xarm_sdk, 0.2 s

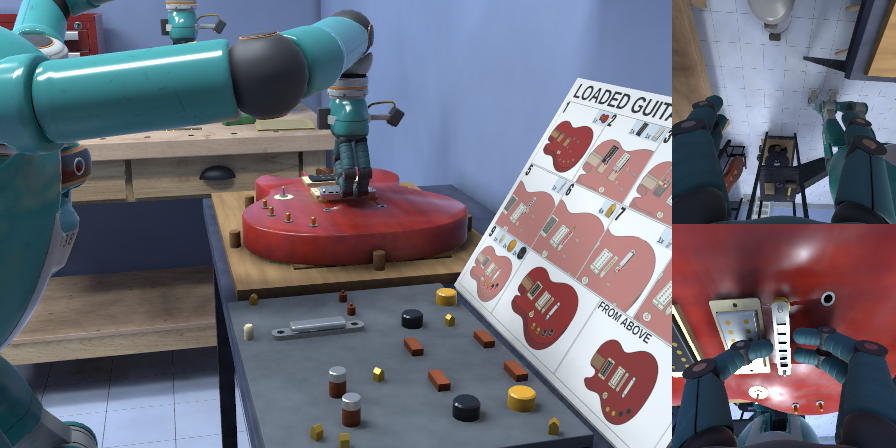R 555 -58 914, 0 -2 -100, 0 -100 2, 19, tips 0 -19 130, 12 17 131, -12 17 131. L 340 417 1026, 1 0 -100, 0 -100 0, 126, tips 0 75 145, 12 -74 147, -12 -74 147. Base. Camera 287 -1158 1209, 21 93 -29, 98 -22 0
right.set_servo_cartesian([554.8, -57.7, 913.5, 179.1, 0.0, -0.3])
right.set_gripper_position(129)
right.move_thumb(0.0, -19.4, 129.7)
right.move_index(11.5, 17.0, 131.0)
right.move_middle(-11.5, 16.8, 130.8)
left.set_servo_cartesian([340.5, 417.3, 1025.9, -179.9, -0.3, 0.0])
left.set_gripper_position(850)
left.move_thumb(0.0, 75.1, 145.4)
left.move_index(11.5, -74.1, 146.5)
left.move_middle(-11.5, -74.1, 146.5)
base.move(0.0, 0.0, 0.0)

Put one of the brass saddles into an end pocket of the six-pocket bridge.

right.set_servo_cartesian([554.8, -57.7, 916.6, 179.1, 0.0, -0.2])
right.set_gripper_position(125)
right.move_thumb(0.0, -18.3, 129.7)
right.move_index(11.5, 17.3, 131.0)
right.move_middle(-11.5, 16.3, 130.8)
left.set_servo_cartesian([340.7, 417.4, 1025.8, -179.9, -0.3, 0.0])
base.move(0.2, 0.1, 0.0)
